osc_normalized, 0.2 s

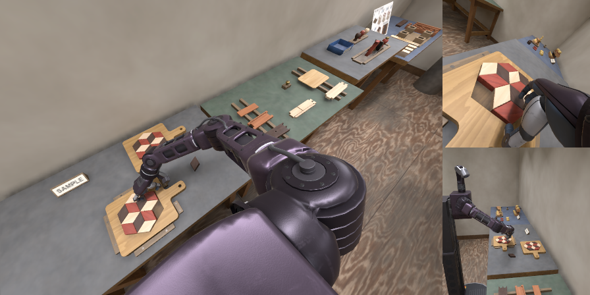R 439 59 46, -8 1 -100, 5 100 0, 35, tips 13 7 93, 13 72 94, 5 37 58, -8 35 51, -18 34 46. Base. Head -40 57. Camera 105 -46 704, 41 -35 -84, -64 -77 0

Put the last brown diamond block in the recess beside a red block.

[0.013, -0.195, 0.045, -0.001, -0.013, -0.011, 0.13, 0.000, 0.000, 0.000, 0.000, 0.000, 0.000, 0.000, -0.006, 0.016, 0.001, -0.007, 0.021, 0.000, -0.001, 0.007, 0.000, 0.000, 0.000, 0.000, 0.000]
